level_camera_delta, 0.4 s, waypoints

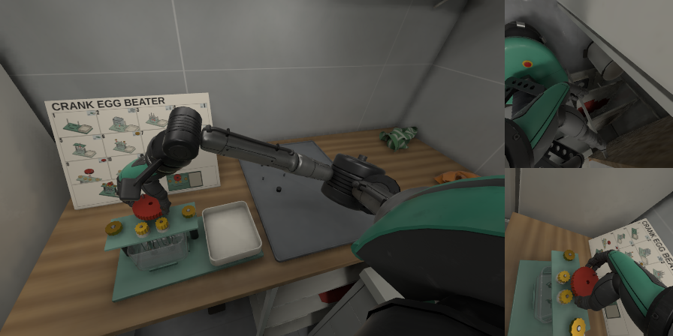R -207 349 286, -3 100 4, -96 -4 27, 61, tips 18 8 125, 24 84 126, 6 85 125, -10 43 56, -22 42 51. L -326 659 -16, 55 -18 81, -6 -98 -18, 96, tips 15 12 123, 21 -106 124, 4 -106 125, -13 -107 122, -28 -104 102. Base. Head -34 36. Camera 1353, 3 64 77, 100 -4 0

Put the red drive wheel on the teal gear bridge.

R494499499500500500485t498519498i499491499m500491499r500500500l501500500 L500500500 B500500500
